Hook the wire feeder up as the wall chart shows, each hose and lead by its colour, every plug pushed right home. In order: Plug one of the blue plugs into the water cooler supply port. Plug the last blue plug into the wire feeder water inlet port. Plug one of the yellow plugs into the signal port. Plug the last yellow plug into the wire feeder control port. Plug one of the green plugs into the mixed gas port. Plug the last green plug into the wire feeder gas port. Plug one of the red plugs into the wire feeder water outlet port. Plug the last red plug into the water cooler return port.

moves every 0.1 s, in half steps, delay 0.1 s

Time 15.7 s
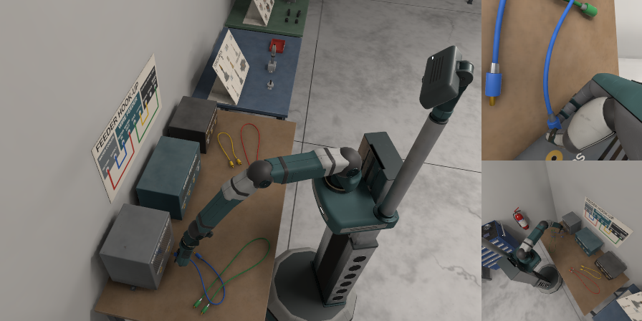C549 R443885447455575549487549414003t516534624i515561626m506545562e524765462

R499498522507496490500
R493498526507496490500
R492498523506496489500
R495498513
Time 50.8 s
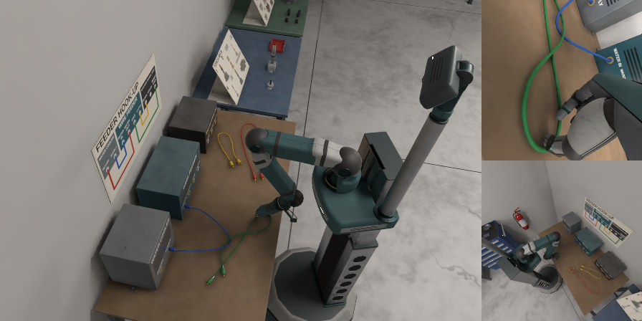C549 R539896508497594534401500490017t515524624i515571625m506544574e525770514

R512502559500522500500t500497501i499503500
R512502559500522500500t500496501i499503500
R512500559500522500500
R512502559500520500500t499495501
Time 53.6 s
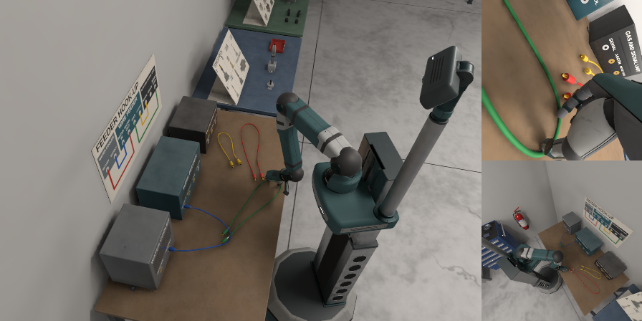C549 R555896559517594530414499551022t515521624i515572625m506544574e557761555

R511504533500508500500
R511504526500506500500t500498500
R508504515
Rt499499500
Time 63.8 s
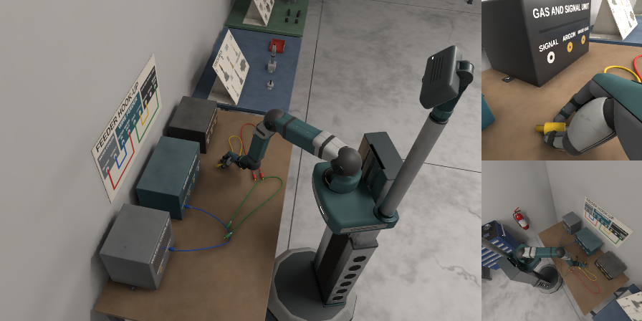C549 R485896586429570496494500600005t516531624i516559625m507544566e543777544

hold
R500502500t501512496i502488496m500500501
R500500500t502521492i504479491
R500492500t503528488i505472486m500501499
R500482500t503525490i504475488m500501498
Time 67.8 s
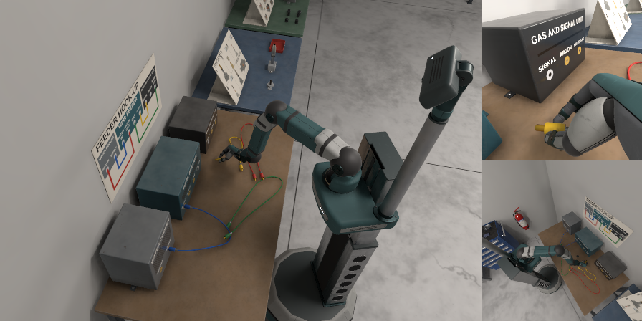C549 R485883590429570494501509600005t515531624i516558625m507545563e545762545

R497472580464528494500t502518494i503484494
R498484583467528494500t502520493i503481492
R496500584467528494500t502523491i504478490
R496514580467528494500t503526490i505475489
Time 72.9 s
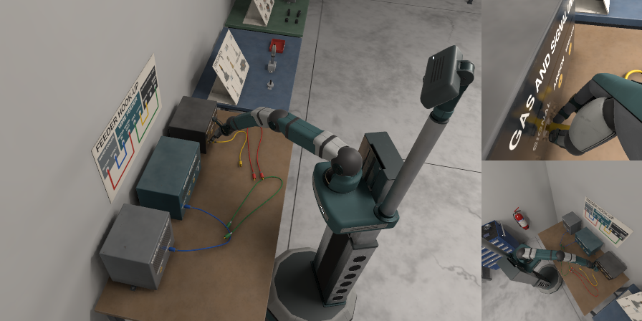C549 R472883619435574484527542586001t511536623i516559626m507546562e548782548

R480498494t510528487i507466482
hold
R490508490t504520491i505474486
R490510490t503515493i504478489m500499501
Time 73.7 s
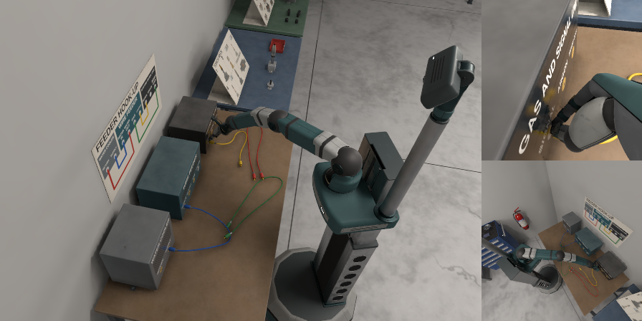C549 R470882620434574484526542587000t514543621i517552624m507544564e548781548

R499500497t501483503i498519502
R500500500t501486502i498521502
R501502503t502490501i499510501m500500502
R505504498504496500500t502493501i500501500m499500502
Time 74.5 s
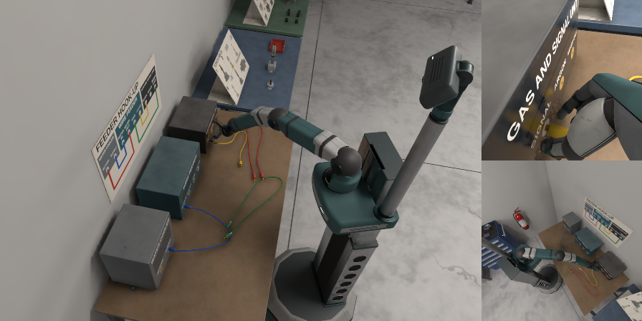C549 R473884618434574486521536591020t515521625i515570625m506543573e548777549

hold
R500500500
R500502500500500500500
Rt500506500i500495500
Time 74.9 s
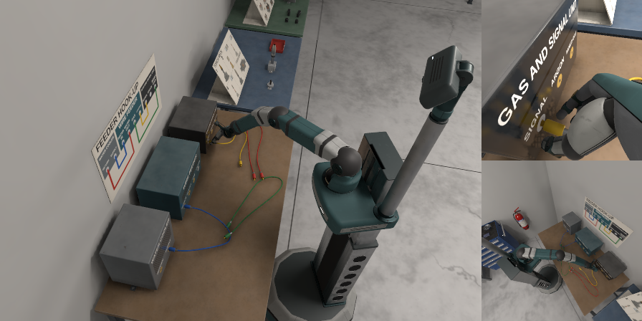C549 R474884618435574487520534592018t515524625i515570625m506544574e548777549

R503500499
R505498498t500506500i500494500
Rt499505500i500494500
Rt499505500i500494500
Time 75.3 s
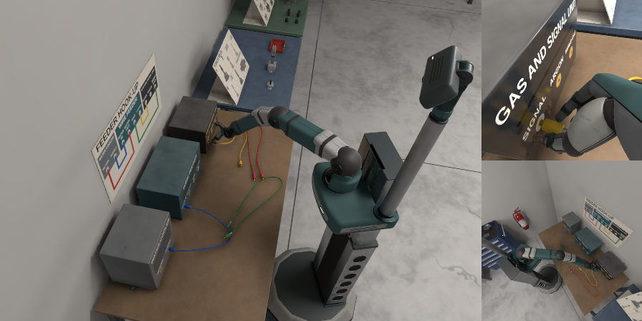C549 R475884618435574487520534592009t516530625i515564626m506544574e548776549

Rt500505500i501494500
Rt500506500i500499500
Rt500504499
Rt501513495i502485495m500500499
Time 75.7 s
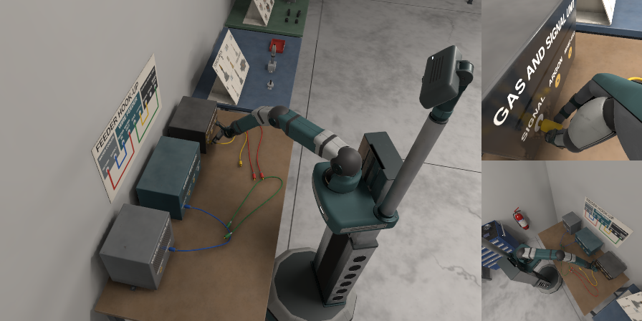C549 R475884618435575487520534592003t515535625i515562626m506544574e548776549

Rt503524489i505472488m500500497
Rt504532484i507464481
Rm500500497
Rm500500497
Ri506467482m500500497
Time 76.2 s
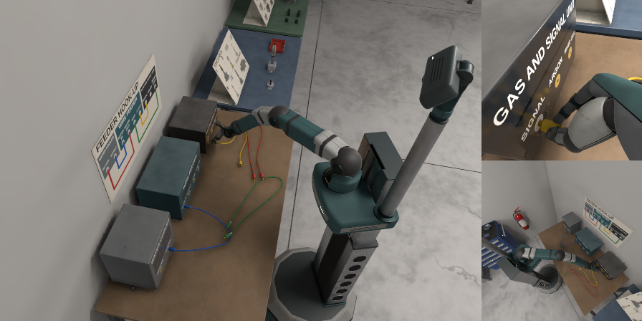C549 R475884618435575487520534592000t516537624i516559625m506544570e548776549

R493500496506494501500m500500497
R487498495513488500500
R484498496513488500500m500500497
R481498497509492500500
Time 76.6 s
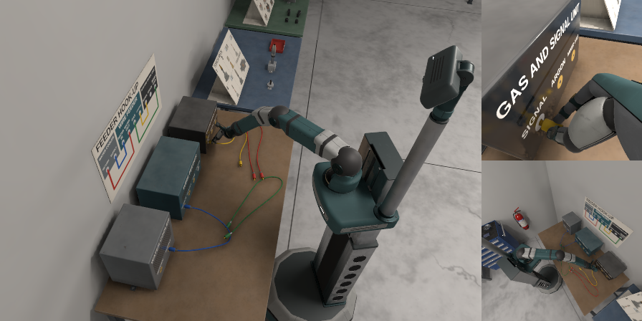C549 R474884618435575488515528595000t515538623i516559625m506544567e548776549

R481498497506494501500
R480502491504494500500t503526487i506470484m500500497
R483512489503496499500t502519491i504478489
R482512491t502514494i503482492
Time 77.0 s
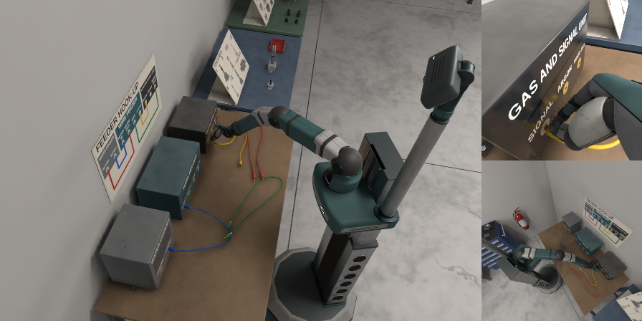C549 R472882619435575489511524596000t516545621i517553624m506544564e548776549

R482514491498498499500t499494502i499503501m500499510
R482514491t500498501i500499499m500499509
Rt500499501i500498499m500500507
R493510492m500501501
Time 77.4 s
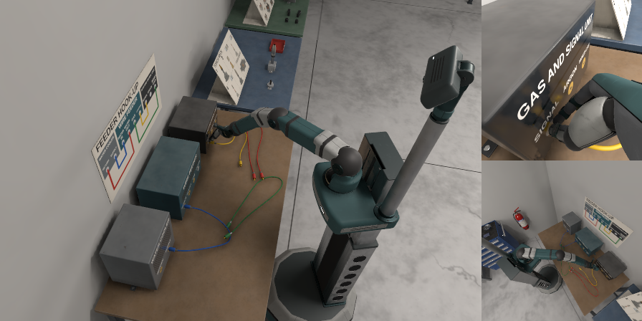C549 R471883618435575489511524596000t516542622i516558625m506543572e547778548

Rm500500499
hold
R498502499500500500500
hold
R496502498
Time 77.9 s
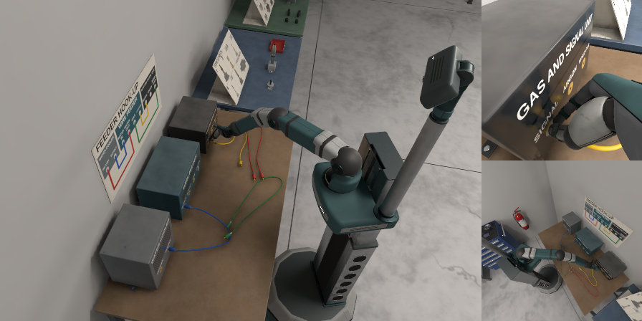C549 R471882619435575489511524597000t516542623i516557625m507543571e548778548

hold
hold
R502500496
R506500497t500498500i500498499
R506500497500500500500t499491501i499504500m500500502
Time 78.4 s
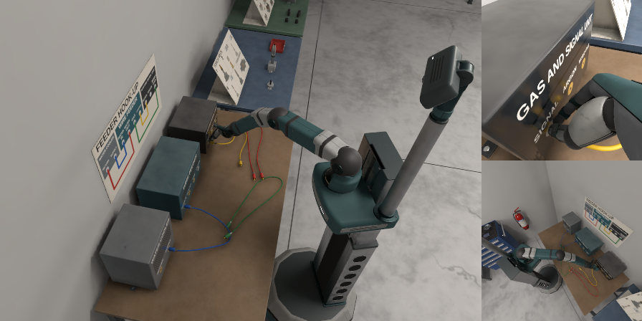C549 R471882619435575489511523597000t516542623i516557625m507543571e548777548

R504500497t499484502i499511501
R505500498t499484501i499512501m500500502
R507500499498502499500i499510501m500500502
R507504499494506499500i500504500
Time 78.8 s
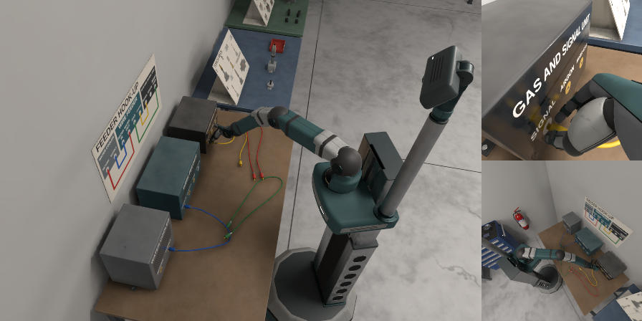C549 R472882618435575489511524597013t515527624i515567625m507543573e548776549

R508512498488508498500
R510516499486510497500
R510514499486510497500
R507508499491508500500
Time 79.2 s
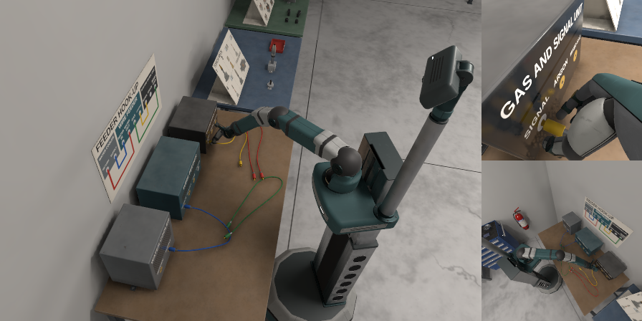C549 R474885618436575487518532593017t515524624i515569625m507543575e548778549

hold
hold
hold
Rt501504500i500496500
R500500500
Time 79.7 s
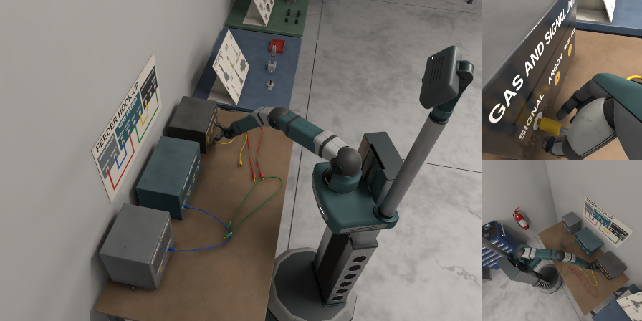C549 R475885618435575486520534592017t515524624i515569625m507543575e548778549

Rt500504500i499495500
Rt500503500i500495500
Rt500503500i500495500
Rt500503500i501495500
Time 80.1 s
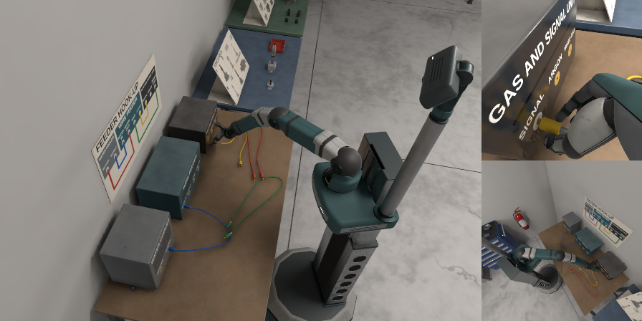C549 R475885618435575486520534592009t515529624i515563625m507543575e548778549

Rt500503500i501495500
Rt500503500i501495500
Rt500499500i500498499
Rt501512497i502487495m500500498
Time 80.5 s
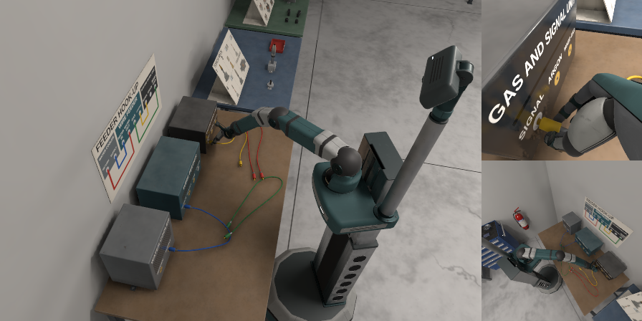C549 R475886618435575486520534592006t515531624i516560626m507543575e548778549

Rt502524491i504475489m500500497
Rt503533485i506469483m500500497
Rm500500497
Rt503531486i505468483m500500497
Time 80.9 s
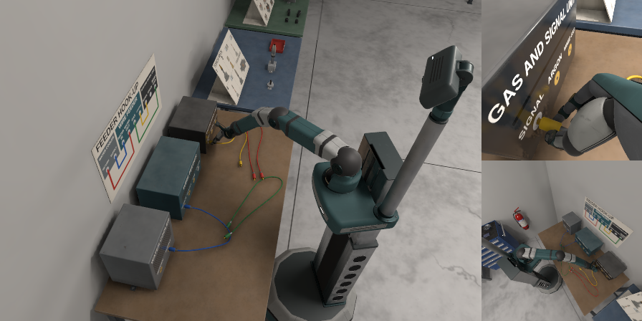C549 R475886618435575486520534592002t516533624i517558625m507543572e548778549

R498500499500498500500m500500497
R495498497507494499500t504531486m500500497
R491498495513488500500m500500497
R488498496512490502500
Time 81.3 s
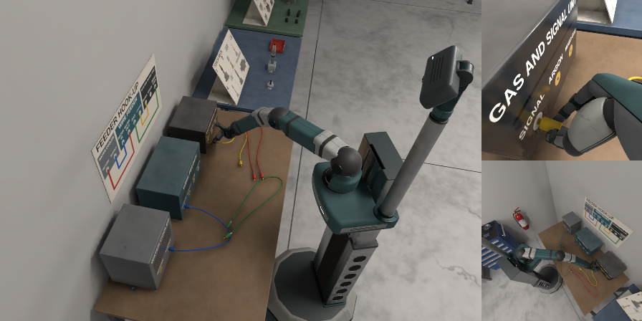C549 R475886618436575487517531593002t515534624i516559625m507544568e548778549

R486496497508492502500m500500497
R484496496506494501500
R480496496506494501500
R478498495m500501498
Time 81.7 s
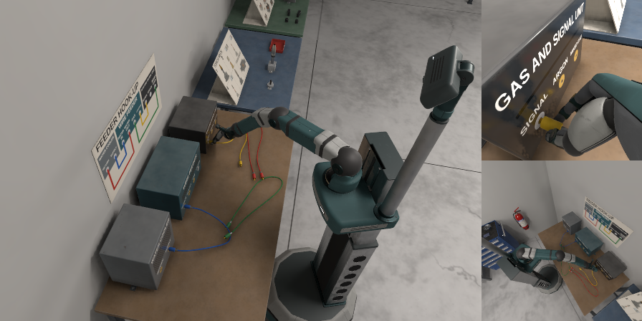C549 R474885618436576488513526596002t515534623i516559625m507544565e548778549

R477498497
R477498497
R478498495
R480498496
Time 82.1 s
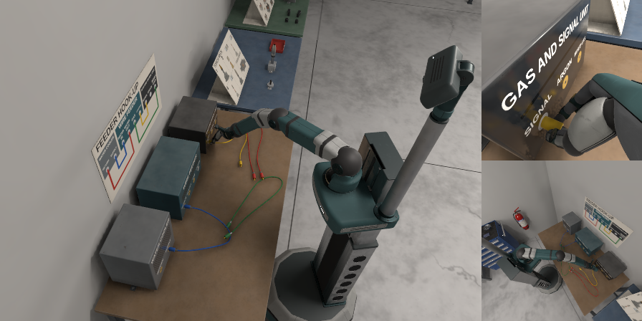C549 R473885618436576488512525596003t515534623i516559625m507545563e548779549

R480498496502498501500
hold
hold
R492500498500500500500t502516494i503482493
R502500501t501500500i500499500
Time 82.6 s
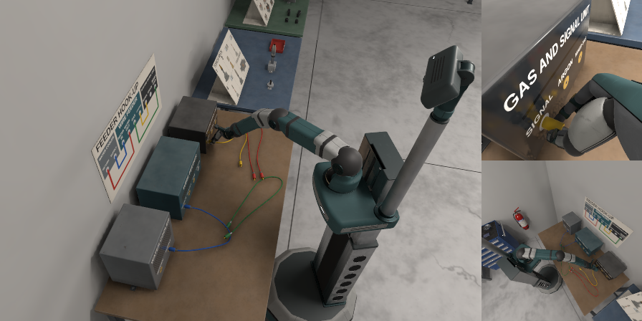C549 R473885618436576488512525596002t514534623i516559625m507545563e548779549

R503502499t500498500i500502500
R503502499500500500500t500496500i500504500
Rt500490500i500510499m500500502
R502500501t500488500i500512499m500499505
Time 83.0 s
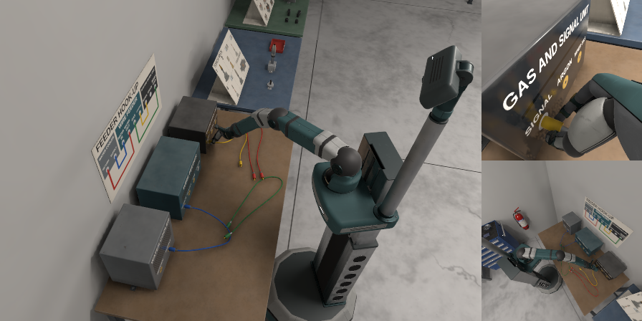C549 R473885618436576488512525596008t515531623i516563626m507545563e548779549

R504496502t500492501i499508500m500499504
R506492501t500497501m499499507
R508486502500502500500m499500506
R510480503i500499500m500500505
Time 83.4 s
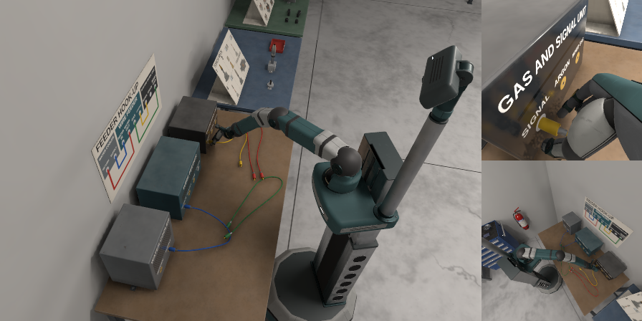C549 R474884618437576488512525596021t514521624i515573625m506543570e548776549

R514472503500502500500
R520466504m500500502
R530458498505498496500
R539450491507490490500
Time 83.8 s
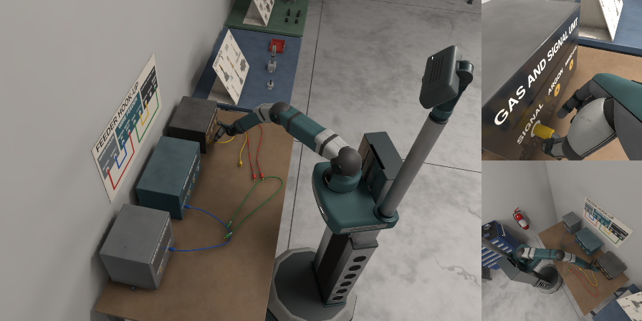C549 R478878619436577490514524596021t515522625i515572625m506543574e550767550

R546454477512478482500
R552464467518468475500
R552476462521462473500
R549488460522460471500
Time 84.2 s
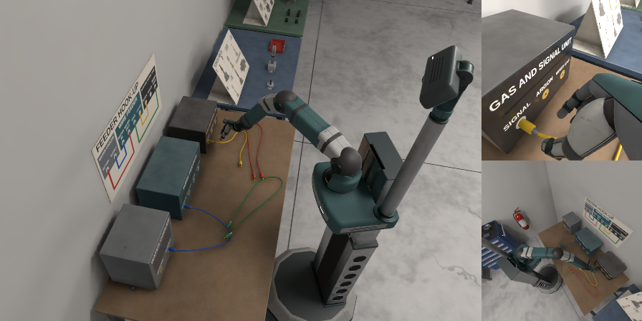C549 R489869614449586489499513599021t515522625i515572625m506543574e553752550

R545498458521458470500
R542504457521458470500
R539508457520460472500
R536512458519460474500
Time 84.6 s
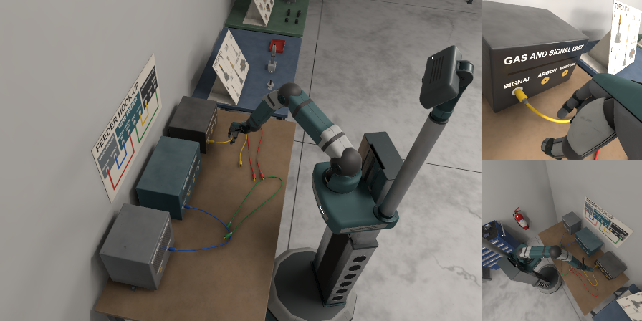C549 R500870606472596492470500595021t515522625i515572625m506543574e555744548

R534518457520458472500
R533520459520458472500
R530524462519460474500
R529528463519460474500
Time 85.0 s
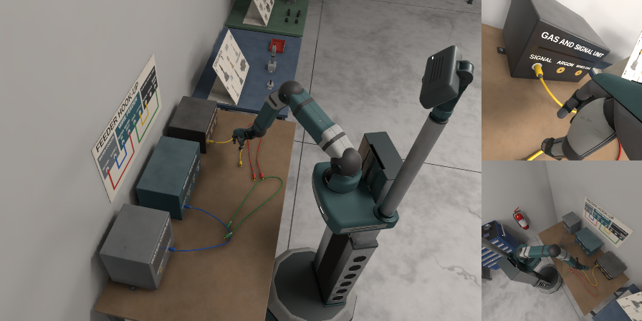C549 R509873597493600501442495581021t515522625i515572625m506543574e555743547

R528536465519458474500
R524540468518460475500
R515538476516466479500
R508534486513474484500
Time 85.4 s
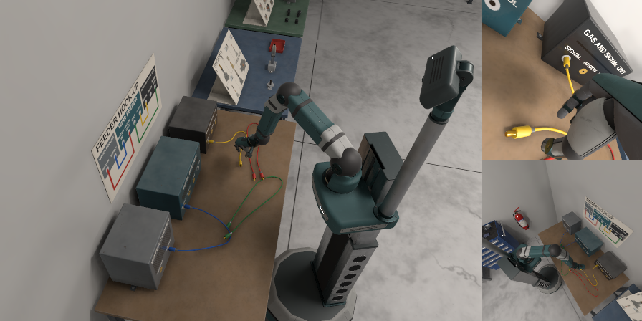C549 R515881591509598515420498560021t515522625i515572625m506543574e553746547

R503520495507486492500
hold
R498500499500500500500
hold
hold
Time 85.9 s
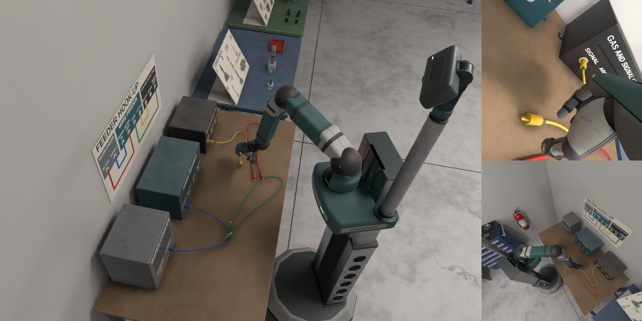C549 R516885590513597521415500552021t515522625i515572625m506543574e552749547

hold
R500498500506500506500
R501500498514500512500
R498502499522500519500
R495504502526500523500
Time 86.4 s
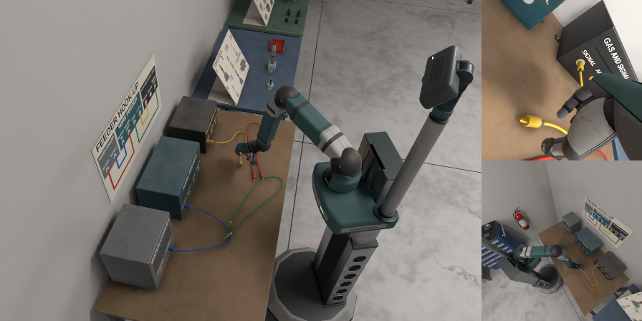C549 R515885590507596527415491552021t515522625i515572625m506543574e552751548

R493506501528498524500
R493510501528498524500
R495518502524500520500
R497524501518500517500
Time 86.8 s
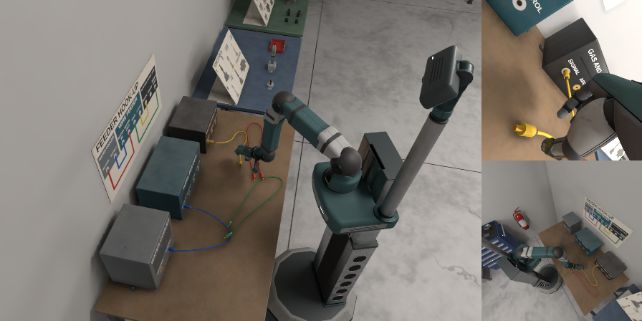C549 R513886591491589546418467547021t515522625i515572625m506543574e550761549

R500532500
R500536500
R496526500502498501500
R488512498
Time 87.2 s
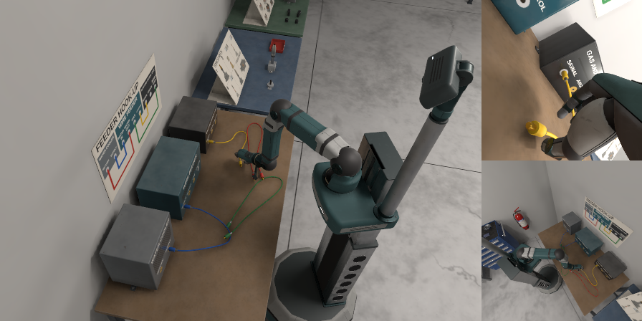C549 R512892592486585551420460545021t515522625i515572625m506543574e549770550

R473504495500496500500
R463502493498494499500
R454500496497492496500
R452500501494492494500
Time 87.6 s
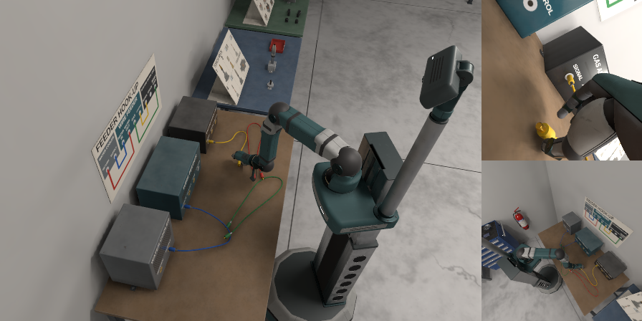C549 R506893591485585550419460542021t515522625i515572625m506543574e546771547

R450502509486494488500
R448504513477494479500
R449504518475496475500t501500500
R453504520473496474500
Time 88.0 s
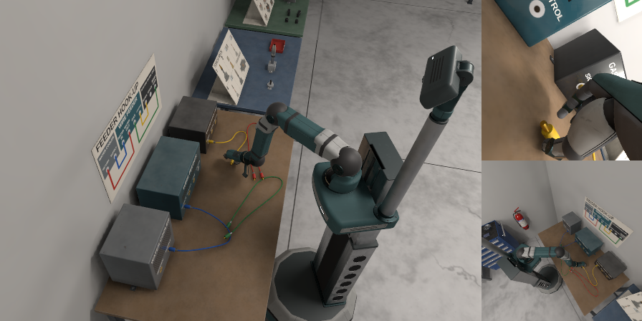C549 R496894593493592539413475542021t514522625i515572625m506543574e544767545

R465504515473498474500
R479504509477498476500
R491502504485500485500
hold
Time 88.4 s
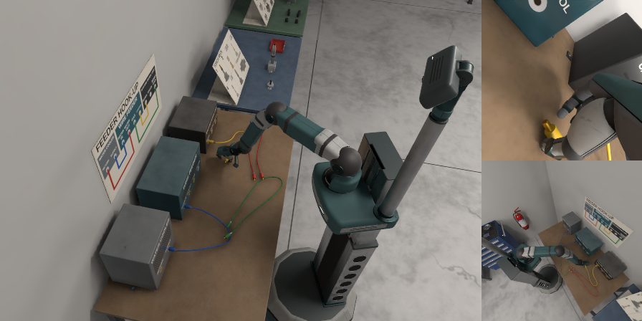C549 R490896595510597523410499544021t515521625i515572625m506543574e544767544

hold
hold
hold
hold
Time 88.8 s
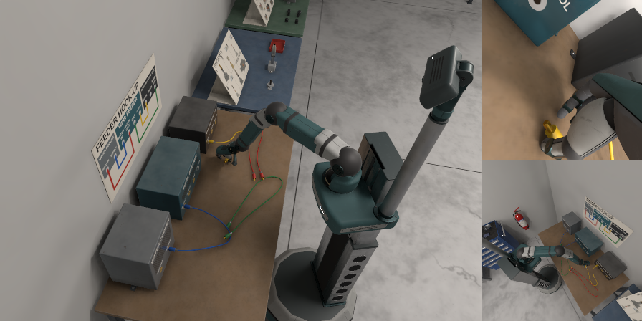C549 R490896595511597522410500544021t515521625i515572625m506543574e544767544

R500498500
R503496504
R505494507500502500500
R506498510
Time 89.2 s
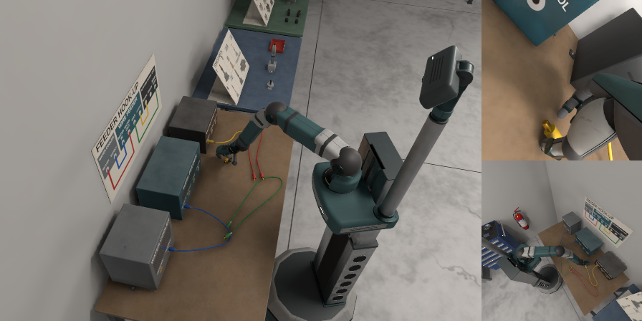C549 R491895596511597522410500544021t515521625i515572625m506543574e544767545

R506504510
R503506506
R501506503500500500500
hold
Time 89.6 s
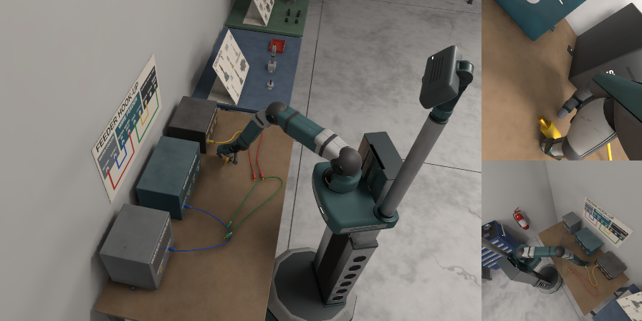C549 R491896597511597522411500545021t515521625i515572625m506543574e544768545

hold
hold
Rt500505500i500495500
R501502498
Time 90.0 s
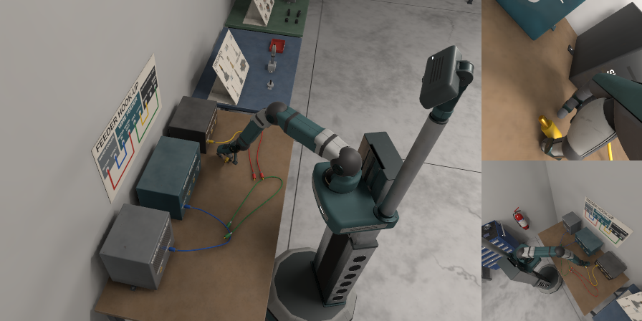C549 R491896597511597522411500545020t515522625i515572625m506543574e545768545

Rt500506500i500495500
Rt500506500i500494500
Ri500494500
Rt501506500i501494500
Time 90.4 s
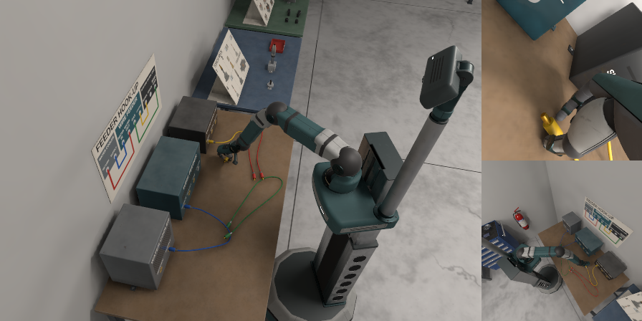C549 R492896597511597522411500545012t514528625i515566626m506543574e545768545

Rt501506500i501493500
R500504500t501506500i501493500
Rt500506499i501492499
Rt500502499i500496499
